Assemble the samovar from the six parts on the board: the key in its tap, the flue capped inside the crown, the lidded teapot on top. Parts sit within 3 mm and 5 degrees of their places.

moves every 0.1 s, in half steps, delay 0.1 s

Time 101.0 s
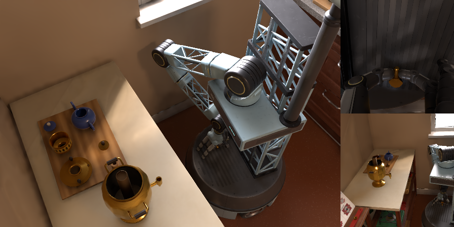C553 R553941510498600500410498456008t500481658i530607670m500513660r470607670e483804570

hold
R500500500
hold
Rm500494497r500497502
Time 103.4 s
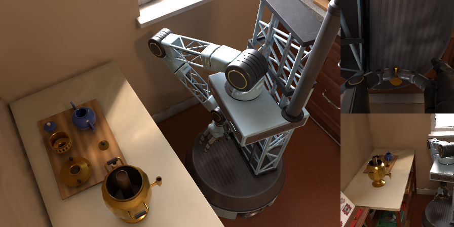C553 R554921510501600500410501456006t500482658i530596676m500511660r470595676e480787570

hold
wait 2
R500498500
R500494500
R500486500e500488500
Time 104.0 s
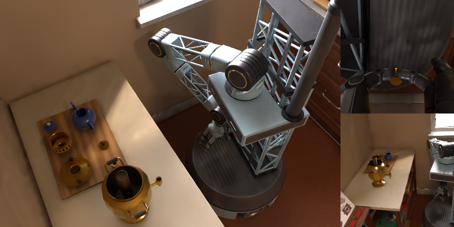C553 R554921510501600500410501456006t500482658i530596676m500511660r470595676e480786570

R500478500e500478500
R500470500e500470498
R500466500e500466498
R500458500e500460500
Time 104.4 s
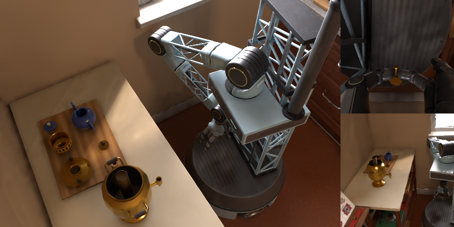C553 R554916510501600500410501456006t500482658i530596676m500511660r470595676e480782570

R500452500e498456500
R500452500e498456500
R500458500e500460500
R500462500e500462500
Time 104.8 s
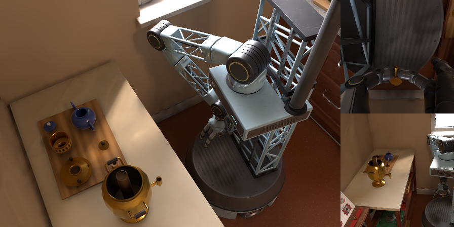C553 R554907510501600500410501456006t500482658i530596676m500511660r470595676e480773570

R500462500e500462500
R500462500e500464498
R500464500e500464500
R500464500e500464500
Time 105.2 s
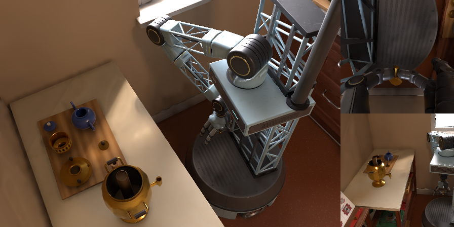C553 R554899510501600500410501456006t500482658i530596676m500511660r470595676e480765570

R500462500e500464500
R500464500e500466500
R500468500e500468498
R500462500e500464498
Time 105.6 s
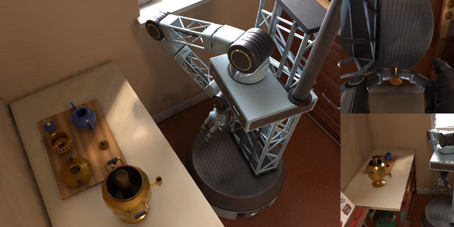C553 R554891510501600500410501456006t500482658i530596676m500511660r470595676e480757570

R500462500e500462500
R500462500e500462500
R500462500e500462500
R500460500e500462500
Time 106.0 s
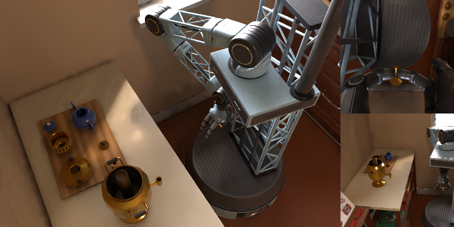C553 R554883510501600500410501456006t500482658i530596676m500511660r470595676e480749570

R500464500e500464500
R500462500e500464500
R500468500e500468498
R500466500e500466498
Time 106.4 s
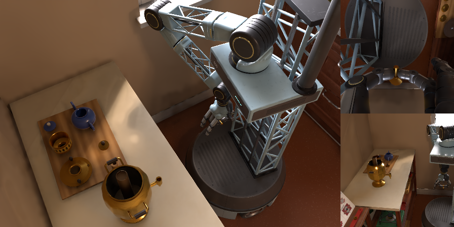C553 R554875510501600500410501456006t500482658i530596676m500511660r470595676e480742570

R500462500e500462500
R500460500e500462500
R500464500e500466500
R500468500e500468500
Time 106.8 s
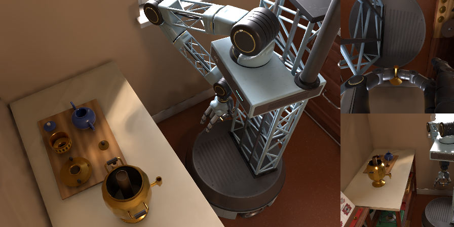C553 R554868510501600500410501456006t500482658i530596676m500511660r470595676e480734570

R500466500e500466500
R500464500e500464500
R500464500e500464500
R500464500e502464500
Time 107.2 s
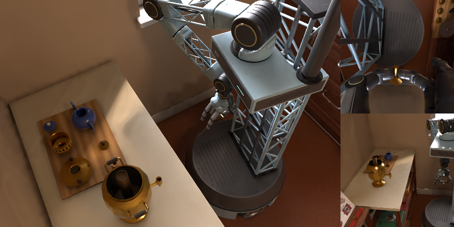C553 R554861510501600500410501456006t500482658i530596676m500511660r470595676e480727570

R500462500e500462498
R500458500e500460498
R500460500e500462500
R500462500e500464500
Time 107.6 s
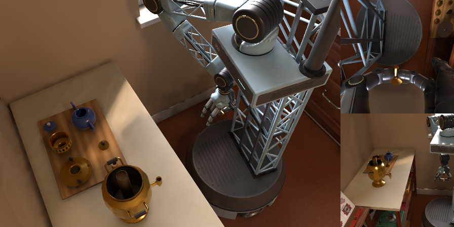C553 R554853510501600500410501456006t500482658i530596676m500511660r470595676e480719570

R500466500e500466500
R500466500e500466498
R500464500e500464498
R500460500e500462500
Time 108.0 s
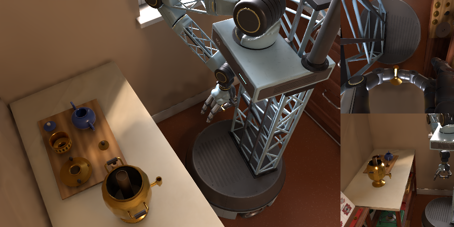C553 R554845510501600500410501456006t500482658i530596676m500511660r470595676e480711570

R500464500e500466500
R500470500e500470498
R500478500e504476499
R500488500e504484500
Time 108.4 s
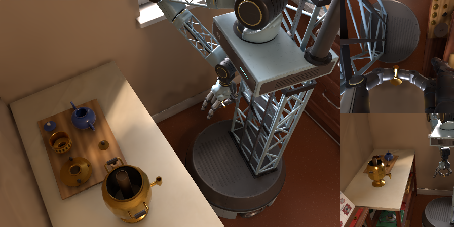C553 R554838510501600500410501456006t500482658i530596676m500511660r470595676e480704570

hold
hold
R500496500
hold
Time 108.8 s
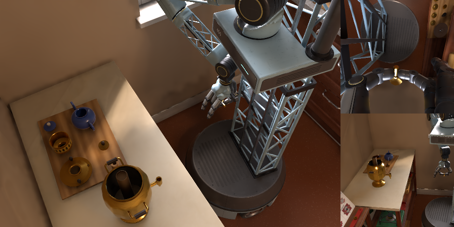C553 R554837510501600500410501456006t500482658i530596676m500511660r470595676e480702570

hold
R487496494500496500500
R469492490500492500500
R449488486500486500500
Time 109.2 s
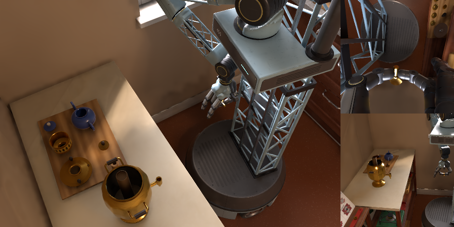C553 R553836510501600500411501455006t500482658i530596676m500511660r470595676e479701569

R434484482500484502500e446448449
R424478478500480502500e441436438
R421472474500478500500e440426430
R423466470500476500500
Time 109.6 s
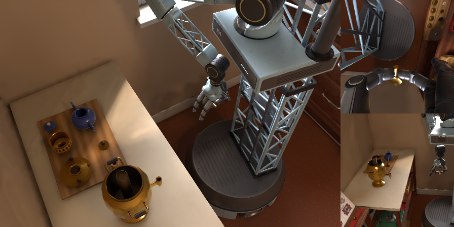C553 R540833506500600500417500445006t500482658i530596676m500511660r470595676e468691558

R425460468500476500500
R430454465498472500500
R436450464498468500500e457402406
R442444463500466500500e466400403
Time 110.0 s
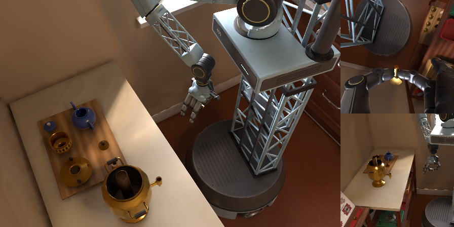C553 R524825499500600500429500430006t500482658i530596676m500511660r470595676e455672539

R446440463500466500500
R447440459500466500500
R445442457500466500500
R441448456500468500500
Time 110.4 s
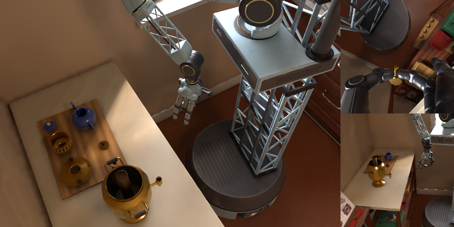C553 R512813491500600500449500414006t500482658i530596676m500511660r470595676e450650518

R437454456500466500500e513406399
R433462453500464500500e519416400
R431470453500464500500e521424400
R428478451500464500500e524438402
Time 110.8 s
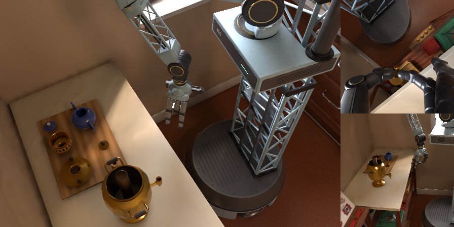C553 R499803481500600500472500404006t500482658i530596676m500511660r470595676e451629496

R426484450500466500500
R423490452500466500500
R423494454500466500500
R423500452500466502500
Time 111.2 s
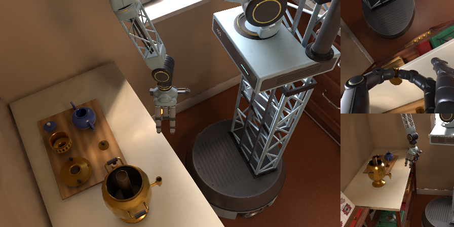C553 R483799470500600500498500400006t500482658i530596676m500511660r470595676e456618476

R425506454500466502500
R435512458500470502500
R446518465502474500500
R457524472500478500500
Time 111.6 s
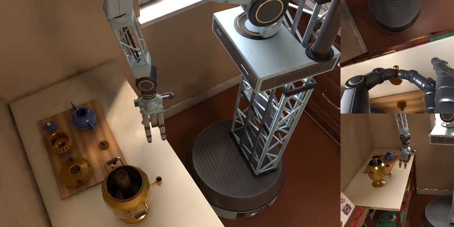C553 R468800460500600500522500402006t500482658i530596676m500511660r470595676e460616463

R461528475500482502500
R462532479500484502500
R468534480500484500500
R476530483500488500500
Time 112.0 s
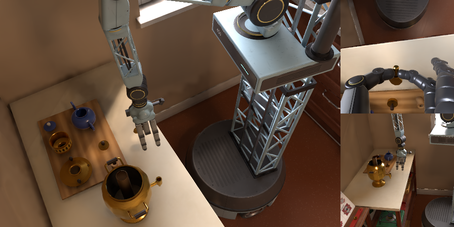C553 R459806455500600500536500407006t500482658i530596676m500511660r470595676e459622456

R483522490500492502500
R491510495
hold
R500500500
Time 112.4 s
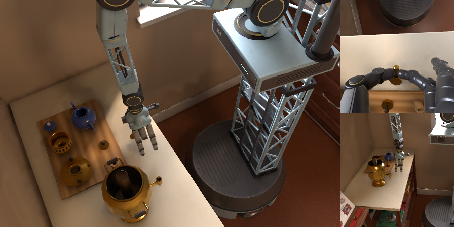C553 R455811452500600500543500410006t500482658i530596676m500511660r470595676e458627454

hold
R500500500500498500500
R500504500
R500508500
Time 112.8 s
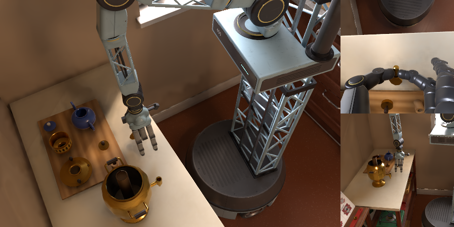C553 R455811452500600500543500410006t500482658i530596676m500511660r470595676e458627454

R500510500
R500510500
R500510500
R500510500
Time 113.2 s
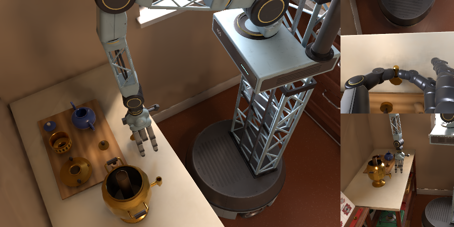C553 R455814452500600500543500410006t500482658i530596676m500511660r470595676e457629453

R500510500
R500510500
R500512500
R500512502
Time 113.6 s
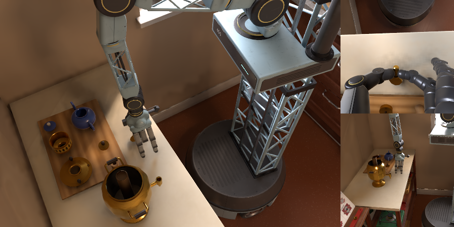C553 R455816452500600500543500410006t500482658i530596676m500511660r470595676e456632453

R500510502
R500510500
R500510500
R500510500
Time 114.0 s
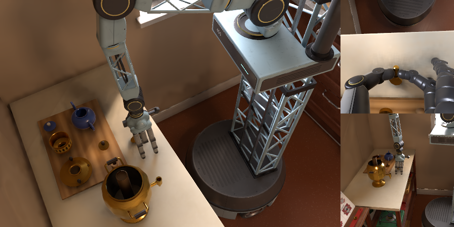C553 R455819452500600500543500410006t500482658i530596676m500511660r470595676e455634453

R500498500
hold
hold
hold
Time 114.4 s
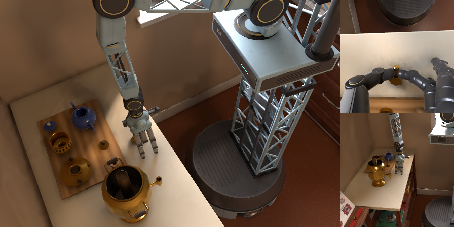C553 R455818452500600499543500410006t500481658i530596676m500511660r470595676e455634454

hold
hold
Rt500505497m500493496
Rt500501500m500499500
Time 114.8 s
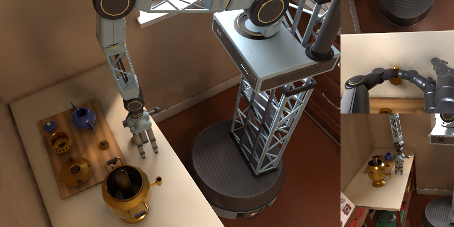C553 R455818452500600500543500410006t500481658i530596676m500511660r470595676e455634454

Rt500499500m500501500
hold
Rt500498500m500502500
Rt500498500m500502500
Rt500495500m500505500
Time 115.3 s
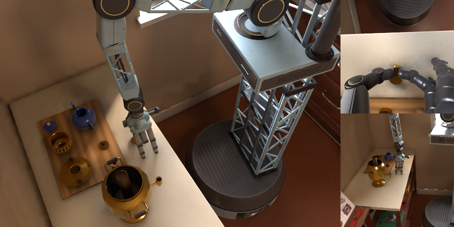C553 R455818452500600500543500410008t500481659i530596676m500512660r470595676e455634453

Rt500493500i500514492m500510500r500512493
Rt500491500i500520488m500512500r500515492
Rt500489501i500522486m500512500r500526483
Rt500489501i500515489m500512500
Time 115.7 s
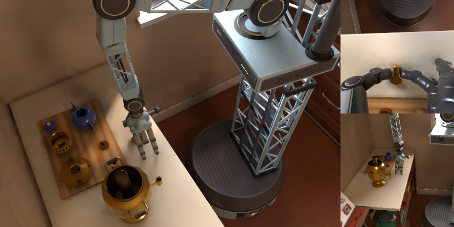C553 R455818452500600500543500410023t500474659i530607670m500521660r470604671e455634453

Rt500491502i500509492m500510500
Rt500495500i500504496r500505496
Ri500503497
Rt500499498i500503497r500501499
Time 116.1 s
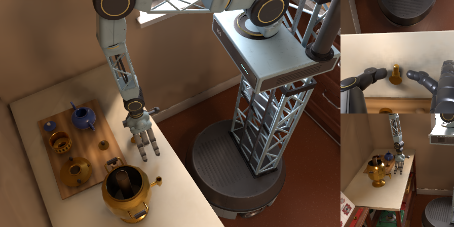C553 R455818452500600500543500410046t500464660i530619662m500533660r470623658e455634453

Rt500500499
Ri500503497
Ri500504497r500503497
hold
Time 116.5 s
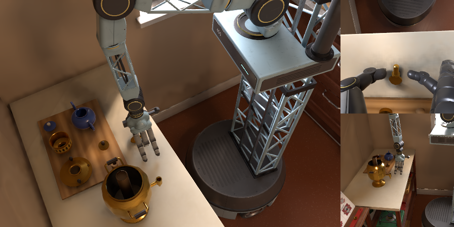C553 R455818452500600500543500410048t500463658i530617664m500534660r470622660e455634453

R500492500
R500476500i500505496
R492458497i500505496r500504496
R479448491i500504496
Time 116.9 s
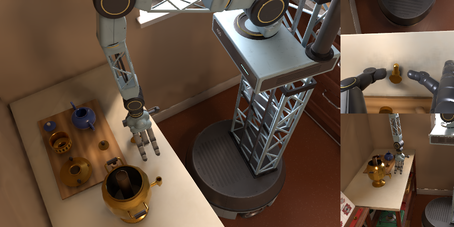C553 R455816452500600500543500410048t500463658i530621661m500534660r470622660e456632453

R471450486
R469464486i500503497r500503497
R477480489500510498500i500503497
R491492495500530498500r500503497
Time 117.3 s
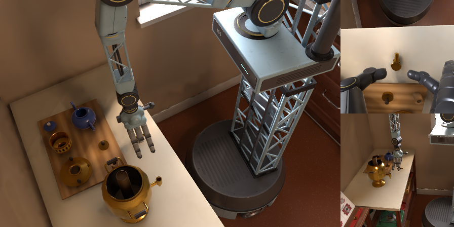C553 R450806449499600500543500410048t500463658i530621660m500534660r470622660e460623453

R496498500500554500500i500505496
R500500500500576500500
R500500500500592500500i500503497
R500500500500600500500r500503497
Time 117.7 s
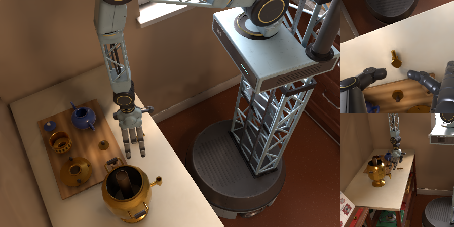C553 R448806449500600500508500400048t500463658i530624657m500534660r470621660e460622453

R500500500500606500500
R500500500502608500500
R500500500502606500500r500503497
R500500500500606500500
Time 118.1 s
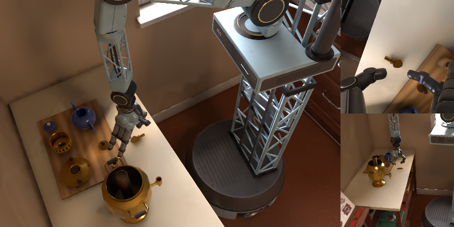C553 R448806449500600500435500424048t500463658i530625657m500534660r470620661e460622452

R500500500500606500500r500503497
R500500502500606500500r500503497
R500500498502606500500r500506494
R500498500502606500500r500507494e506500485
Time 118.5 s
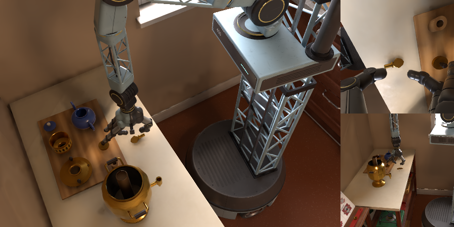C553 R448806449500600500400500493048t500463658i530625657m500534660r470618663e460622452

R500498498500604500500e506500481
R500500502500598502500r500505496e512502467
R500500500502596502500r500502498e518504450
R500500498502590500500r500501499e521504448
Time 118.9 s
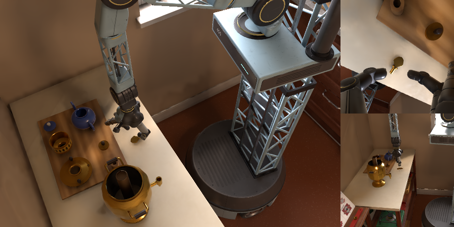C553 R448805449500600500420500560048t500463658i530625657m500534660r470624658e462622447

R498498498500562500500e514504466
R500500502500528500500
R500500502
R500500500500500500500
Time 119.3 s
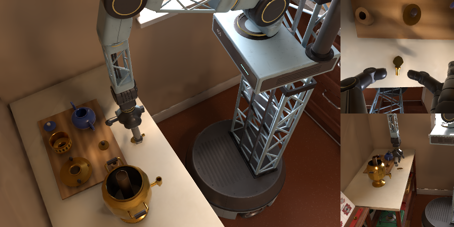C553 R448805449500600500457500590048t500463658i530625657m500534660r470624657e465623439

hold
hold
hold
hold
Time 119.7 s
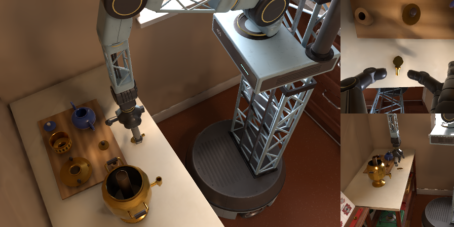C553 R448805449500600500457500590048t500463658i530625657m500534660r470624657e465623439

hold
R502500500e498500504
R504500500e497500506
R504500502502500498500e497500506
R504500502e497500506
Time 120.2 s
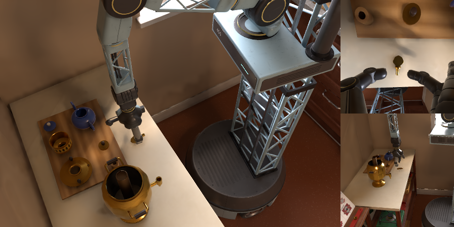C553 R449806449500600500457500590048t500463658i530625657m500534660r470624657e465623440

R504500502500500498500e497500506
R506502503500500498500e497502506
R503500504500500498500e497500508
R503500504500500498500e497500508
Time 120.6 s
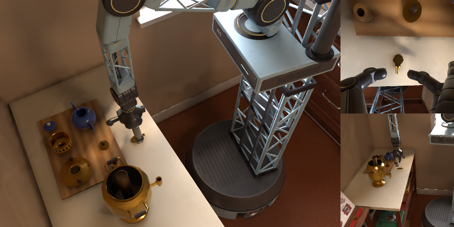C553 R450806449501600501457500590048t500463658i530625657m500534660r470624657e464623442

R503500504502500498500e497500508
R504500502502500498500e497500508
R502500502e495500511
R501500504500500498500e495502511
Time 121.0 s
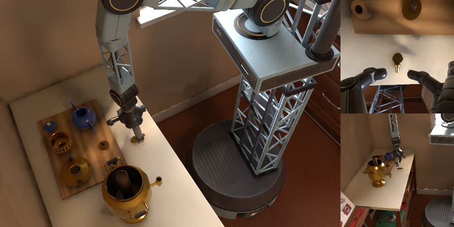C553 R450806450503600502457499590048t500463658i530625657m500534660r470624657e463623444

R501500504e497500508
Re497500510
R500500502502500500500e494500513
hold
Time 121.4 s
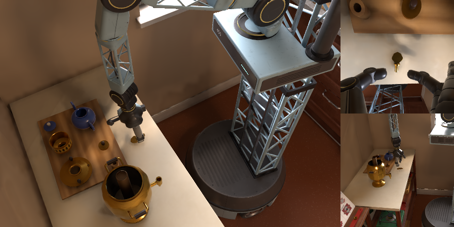C553 R451806451503600502457499590048t500463658i530625657m500534660r470624657e462623446

R496500501
R496500500e494500515
R496500500500500502500e494500519
R494500499
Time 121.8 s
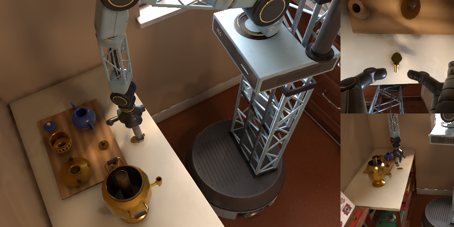C553 R450806451503600503457498590048t500463658i530625657m500534660r470624657e462622447

R496500500498500502500
R496500498
R496500498498500502500
R494498497
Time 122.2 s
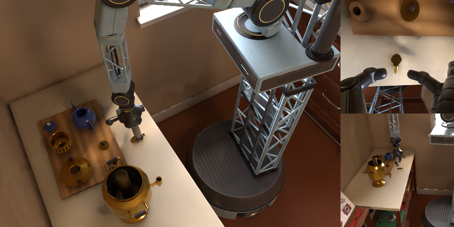C553 R449806451502600502457499590048t500463658i530625657m500534660r470624657e461622450

R496498498498500502500
R496500498
R498500498
R498500498
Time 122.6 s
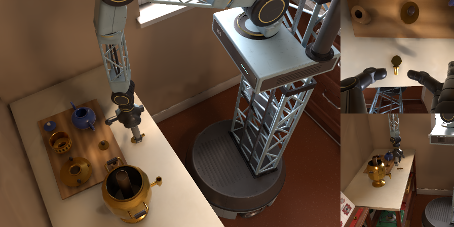C553 R448806450501600501457500590048t500463658i530625657m500534660r470624657e460622452

R498500498498500502500
R498500498
hold
hold
